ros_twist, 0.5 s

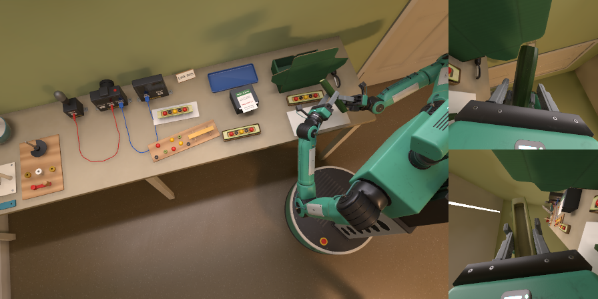R 419 -145 194, 68 67 30, 41 0 -91, 41. L 446 -131 207, 18 -98 9, -42 1 91, 62. Base. Camera 291 664 1461, 24 -20 -95, -70 -72 -2

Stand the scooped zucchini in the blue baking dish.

right_twist: {linear: {x: 0.001, y: -0.001, z: 0.000}, angular: {x: 0.00, y: 0.00, z: 0.00}}
right_gripper: {position: 0.037}
left_twist: {linear: {x: -0.005, y: 0.018, z: -0.002}, angular: {x: 0.00, y: 0.00, z: 0.00}}
left_gripper: {position: 0.062}
cmd_vel: {linear: {x: 0.000, y: 0.000}, angular: {z: 0.000}}
